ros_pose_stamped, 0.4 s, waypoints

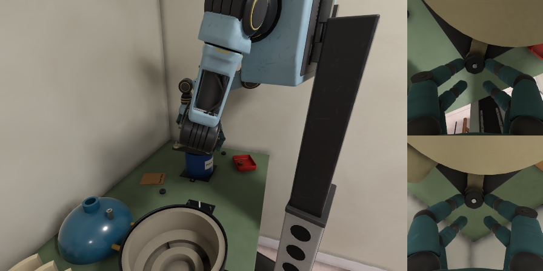R 526 -119 193, 0 0 -100, 37 93 0, 24, tips 19 -21 131, 19 20 131, -19 20 131, -19 -20 131. L 295 -9 192, 0 0 -100, -24 -97 0, 25, tips 18 20 131, 19 -21 131, -19 -20 131, -19 20 131. Base. Camera -152 631 594, 56 -73 -40, -80 -61 -1
right_pose: {position: {x: 0.5256, y: -0.1195, z: 0.1934}, orientation: {x: 0.188, y: 0.982, z: -0.002, w: 0.000}}
right_gripper: {position: 0.0244}
right_thumb: {thumb_x: 0.0186, thumb_y: -0.0210, thumb_z: 0.1314}
right_index: {index_x: 0.0186, index_y: 0.0196, index_z: 0.1312}
right_middle: {middle_x: -0.0186, middle_y: 0.0205, middle_z: 0.1307}
right_ring: {ring_x: -0.0186, ring_y: -0.0198, ring_z: 0.1312}
left_pose: {position: {x: 0.2952, y: -0.0089, z: 0.1920}, orientation: {x: -0.993, y: 0.122, z: 0.001, w: 0.000}}
left_gripper: {position: 0.0248}
left_thumb: {thumb_x: 0.0184, thumb_y: 0.0199, thumb_z: 0.1312}
left_index: {index_x: 0.0186, index_y: -0.0211, index_z: 0.1308}
left_middle: {middle_x: -0.0186, middle_y: -0.0197, middle_z: 0.1310}
left_ring: {ring_x: -0.0186, ring_y: 0.0198, ring_z: 0.1309}
base: {forward: 0.0000, left: 0.0000, turn_left: 0.000}

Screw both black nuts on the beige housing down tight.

right_pose: {position: {x: 0.5258, y: -0.1195, z: 0.1936}, orientation: {x: 0.188, y: 0.982, z: -0.001, w: 0.000}}
right_gripper: {position: 0.0057}
right_thumb: {thumb_x: 0.0187, thumb_y: -0.0018, thumb_z: 0.1230}
right_index: {index_x: 0.0186, index_y: -0.0077, index_z: 0.1184}
right_middle: {middle_x: -0.0186, middle_y: -0.0065, middle_z: 0.1188}
right_ring: {ring_x: -0.0186, ring_y: 0.0086, ring_z: 0.1182}
left_pose: {position: {x: 0.2952, y: -0.0090, z: 0.1916}, orientation: {x: -0.992, y: 0.123, z: 0.000, w: 0.000}}
left_gripper: {position: 0.0057}
left_thumb: {thumb_x: 0.0184, thumb_y: 0.0006, thumb_z: 0.1236}
left_index: {index_x: 0.0186, index_y: 0.0064, index_z: 0.1192}
left_middle: {middle_x: -0.0186, middle_y: 0.0076, middle_z: 0.1190}
left_ring: {ring_x: -0.0186, ring_y: -0.0075, ring_z: 0.1189}
